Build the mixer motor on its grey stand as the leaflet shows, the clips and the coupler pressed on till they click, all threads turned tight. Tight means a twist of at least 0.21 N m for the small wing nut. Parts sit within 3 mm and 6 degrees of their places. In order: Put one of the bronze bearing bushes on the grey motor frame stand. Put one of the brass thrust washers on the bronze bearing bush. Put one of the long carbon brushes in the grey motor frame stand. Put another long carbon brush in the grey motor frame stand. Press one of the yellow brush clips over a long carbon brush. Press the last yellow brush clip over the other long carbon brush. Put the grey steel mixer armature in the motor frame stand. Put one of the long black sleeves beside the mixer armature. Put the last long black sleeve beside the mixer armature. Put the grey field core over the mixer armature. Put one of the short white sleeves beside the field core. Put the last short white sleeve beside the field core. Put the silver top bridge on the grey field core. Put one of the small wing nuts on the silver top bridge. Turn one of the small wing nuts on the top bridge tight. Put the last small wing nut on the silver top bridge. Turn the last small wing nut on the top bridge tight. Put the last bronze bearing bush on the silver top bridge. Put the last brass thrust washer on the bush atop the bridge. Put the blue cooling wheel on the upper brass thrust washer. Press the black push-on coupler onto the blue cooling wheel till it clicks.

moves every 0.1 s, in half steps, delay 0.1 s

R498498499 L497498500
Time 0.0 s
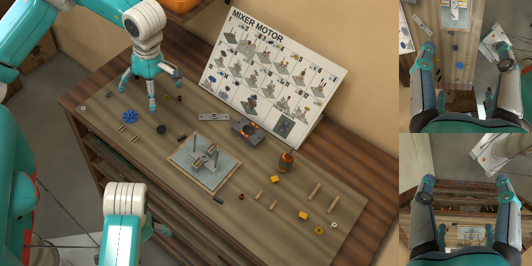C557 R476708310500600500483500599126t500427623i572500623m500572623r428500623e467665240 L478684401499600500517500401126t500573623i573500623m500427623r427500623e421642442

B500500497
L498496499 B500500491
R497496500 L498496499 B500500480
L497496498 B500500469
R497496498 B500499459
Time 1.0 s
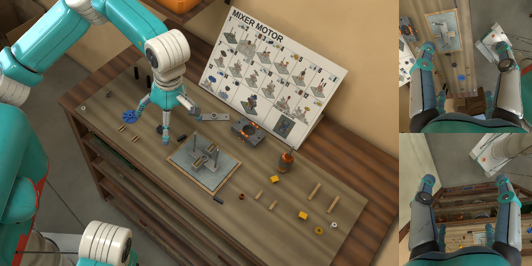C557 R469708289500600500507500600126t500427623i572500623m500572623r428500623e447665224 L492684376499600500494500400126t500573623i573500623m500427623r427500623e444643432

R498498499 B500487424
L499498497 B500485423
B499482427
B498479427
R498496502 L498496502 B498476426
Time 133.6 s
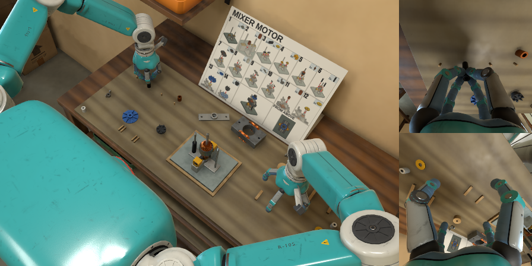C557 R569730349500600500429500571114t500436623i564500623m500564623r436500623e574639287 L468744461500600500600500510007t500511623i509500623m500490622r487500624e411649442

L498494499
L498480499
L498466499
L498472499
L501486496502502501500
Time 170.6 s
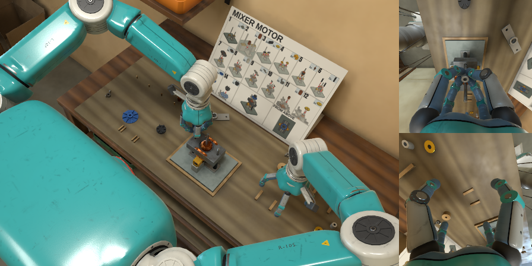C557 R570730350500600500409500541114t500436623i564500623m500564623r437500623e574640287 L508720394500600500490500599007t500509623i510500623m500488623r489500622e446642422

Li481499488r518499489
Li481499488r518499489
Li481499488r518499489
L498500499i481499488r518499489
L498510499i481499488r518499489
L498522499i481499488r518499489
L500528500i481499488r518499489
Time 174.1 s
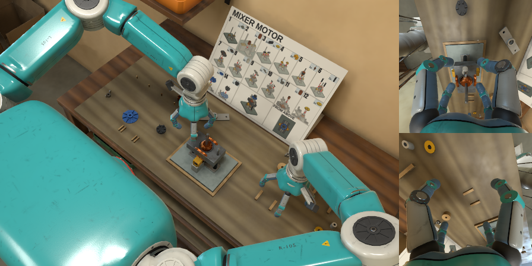C557 R570730349500600500409500541114t500436623i564500623m500564623r437500623e574640287 L505717397500600500497500600062t500537623i536500623m500461623r461500623e442640425

L427528564500544500500
L427530564500546500500
L427528564502546501500
L427528564502544501500
L427530564500544500500
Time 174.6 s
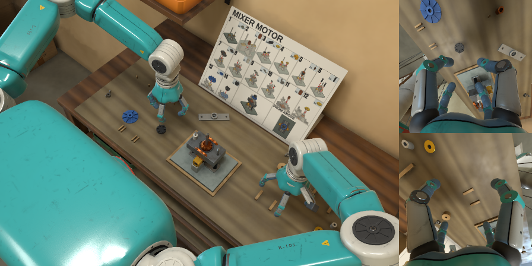C557 R570730350500600500409500541114t500436623i564500623m500564623r437500623e574640287 L486723414500600500537500593060t500537623i536500623m500463623r463500623e423643437

L429528561500544500500e427512523
L442520548502536501500
L461512532502524501500
L480506515500512500500
L493500505
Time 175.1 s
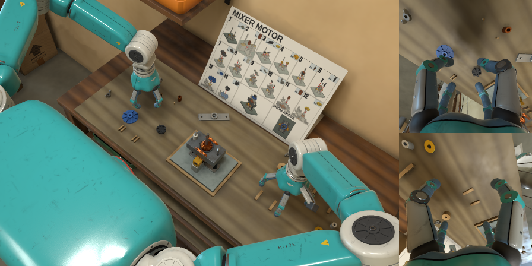C557 R570730349500600500409500541114t500436623i564500623m500564623r437500623e574640287 L470730428500600500566500575060t500537623i536500623m500463623r463500623e406646443

hold
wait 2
L498498499
R498498499 L498500499
Re501492506 Le506494499
Re502486510 Le509488502
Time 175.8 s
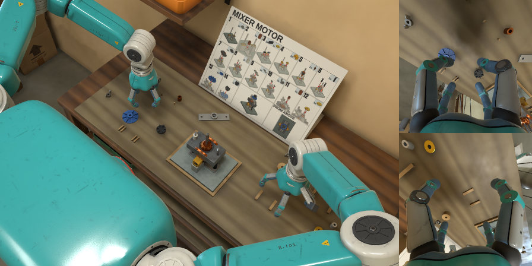C557 R570730349500600500409500541114t500436623i564500623m500564623r437500623e574640287 L469731429500600500567500574060t500537623i537500623m500463623r463500623e405647443

Re503484513 Le509486502
Re503484513 Le510488500
Re503484513 Le510486500
Re503482513 Le510484500
Re503484513 Le509486502
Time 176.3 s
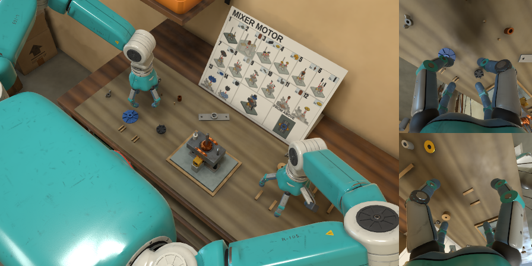C557 R570730350500600500409500541114t500436623i564500623m500564623r437500623e575635290 L469730429500600500567500574060t500537623i537500623m500463623r463500623e407643443

Re502486510 L500496497e507490501
Re502490507 Le504492501
R498496499
hold
hold
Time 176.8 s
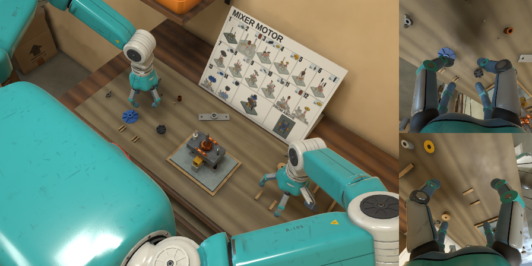C557 R570730350500600500409500541114t500436623i564500623m500564623r437500623e575632292 L469730429500600500567500574060t500537623i537500623m500463623r463500623e409640444

hold
hold
R504498498
R523506491500496500500t500509500i491500500m500491500r508500500
R545514483500492500500t500512500i488500500m500488500r511500500
R572522476502488501500i489500500m500489500r511500500 L500496500
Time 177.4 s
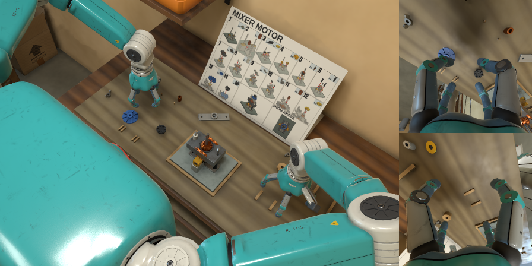C557 R572731349500600500408500540111t500438623i562500623m500563623r438500624e576633291 L469730429500600500567500574060t500537623i537500623m500463623r463500623e409640444

R591528471502484501500t500506500i489500500m500489500r511500500
R599532467500482500500t500504500i488500500m500489500r511500500e507532485
R598532466498482499500t500504500i488500500m500488500r511500500
R599530467500482500500t500506500i488500500m500488500r511500500 L498498499
R595530469500482500500t500508500i488500500m500488500r512500500
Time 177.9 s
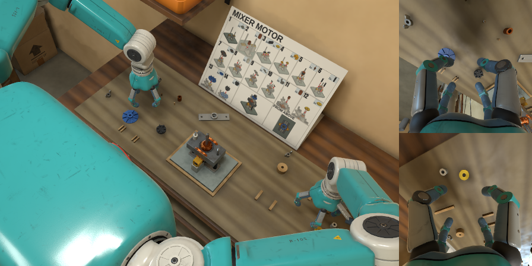C557 R595739341500600500404500527081t500450623i544500623m500545623r455500623e578641286 L469730429500600500567500574060t500537623i537500623m500463623r463500623e409640444

R576524474501486498500t500508500i488500500m500488500r512500500
R551516482501490498500t500511500i488500500m500488500r513500500
R525504492t500512500i487500500m500487500r513500500
R505500497t500512500i492500500m500492500r508500500
Rt500512500i494500500m500494500r506500500
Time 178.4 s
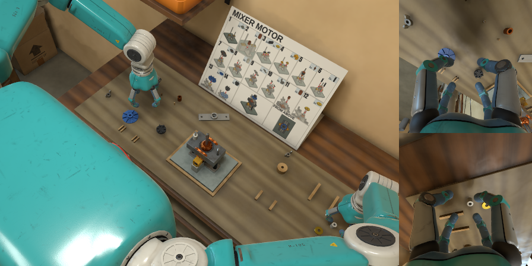C557 R613745336499600500401499516051t500464623i528500624m500528624r472500624e578651286 L469730429500600500567500574060t500537623i537500623m500463623r463500623e409640444

Rt500510500i498500499m500498499r502500499
Rt500508497i485500494m500485494r516500494
Rt500503500i498500500m500498500r503500500
Rt500507497i490500496m500490496r510500496
Rt500516493i481500489m500481489r519500489
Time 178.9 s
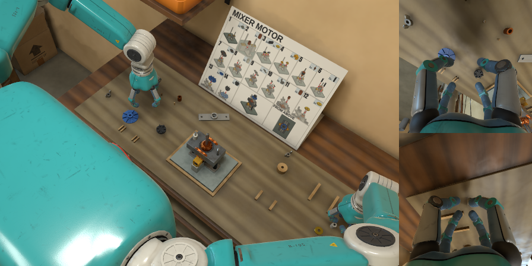C557 R613745336500600500401500516024t500478622i516500621m500516621r484500621e579651286 L469730429500600500567500574060t500537623i537500623m500463623r463500623e409640444

Rt500502500i498500500m500498500r501500500
Rt500495503i510500504m500509504r490500504
Rt500491505m500513506
hold
R497496497
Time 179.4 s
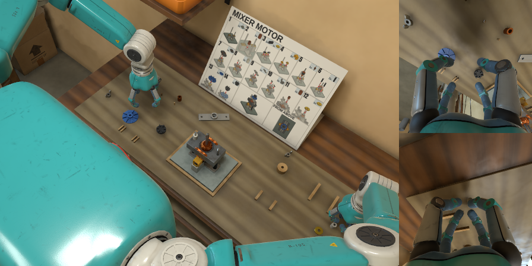C557 R613745336500600500401500516023t500481622i517500622m500517622r483500622e579651286 L469730429500600500567500574060t500537623i537500623m500463623r463500623e409640444

R487496497
R480496496
R484498497
hold
hold
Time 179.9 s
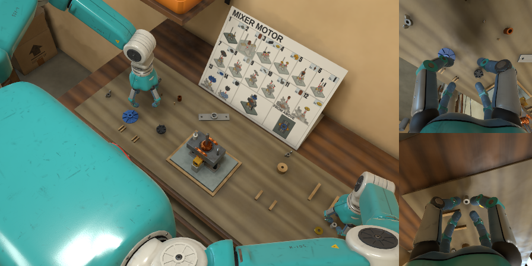C557 R610745336500600500401500516028t500479623i521500623m500520623r479500623e579650285 L469730429500600500567500574060t500537623i537500623m500463623r463500623e409640444

hold
hold
R498496499
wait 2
R497510500e498504509
R494526501e499512514
R497532500
R498530499
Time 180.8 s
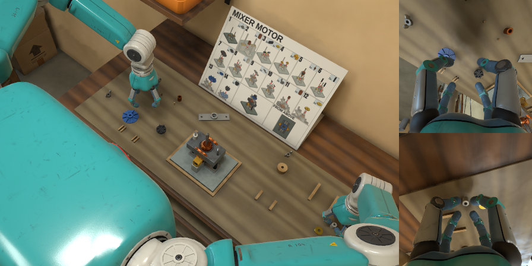C557 R609748336500600500401500516028t500479623i521500623m500520623r479500623e578651287 L469730429500600500567500574060t500537623i537500623m500463623r463500623e409640444

R498516499
hold
hold
Rt500504500i497500500m500496500r503500500
Rt500505500i496500500r504500500
Rt500505500m500495500r504500500
